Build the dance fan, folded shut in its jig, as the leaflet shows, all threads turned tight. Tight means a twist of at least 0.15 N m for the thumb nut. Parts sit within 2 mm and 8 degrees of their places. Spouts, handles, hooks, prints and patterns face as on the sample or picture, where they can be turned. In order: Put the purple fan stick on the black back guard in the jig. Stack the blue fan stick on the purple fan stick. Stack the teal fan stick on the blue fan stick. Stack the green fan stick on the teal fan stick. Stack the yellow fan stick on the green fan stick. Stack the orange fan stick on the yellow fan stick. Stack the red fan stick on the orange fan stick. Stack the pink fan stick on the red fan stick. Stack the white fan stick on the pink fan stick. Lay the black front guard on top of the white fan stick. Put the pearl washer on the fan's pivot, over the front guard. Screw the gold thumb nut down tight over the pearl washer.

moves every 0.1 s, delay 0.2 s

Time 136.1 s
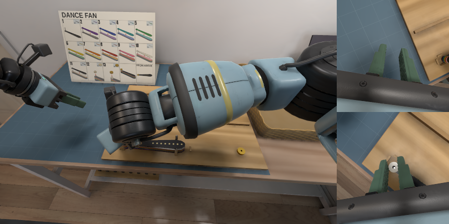C549 R466594306464587534569500572017e562535295 L432581328531587539578500437024e361543252

hold
hold
hold
R500501501
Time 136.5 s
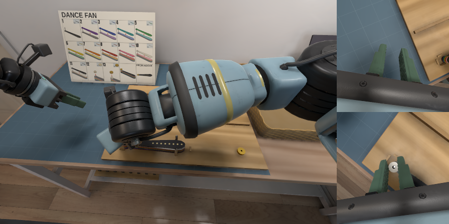C549 R467594305465587534569500572017e562535295 L432581328531587539578500437024e361543252

R500502501
R500504500
R500506500
R500507500e499501500
R500507500e499500500
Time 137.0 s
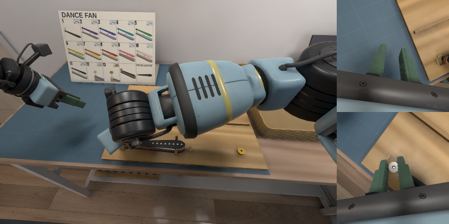C549 R467595306465587534569500572017e561536295 L432581328531587539578500437024e361543252

hold
hold
R500501500
hold
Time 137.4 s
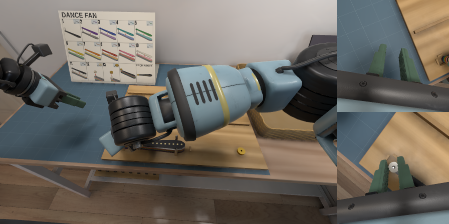C549 R467597306465587534569500572017e561536295 L432581328531587539578500437024e361543252

R500501500500500500518
hold
hold
hold
hold
